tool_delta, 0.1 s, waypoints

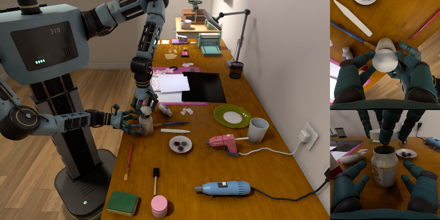R -130 646 733, 98 20 7, 7 0 -100, 77, tips 19 -47 131, 19 46 131, -19 47 131, -19 -46 131. L -96 573 736, 0 100 0, -77 0 -63, 39, tips 19 28 130, 19 -27 130, -19 -26 131, -19 27 130. Camera 711, -1 61 79, 100 1 0

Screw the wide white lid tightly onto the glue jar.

R500500517499500498501t500500500i500501500m500500500r500499500 L501500500500500501486t500486497i500520494m500520494r500480494
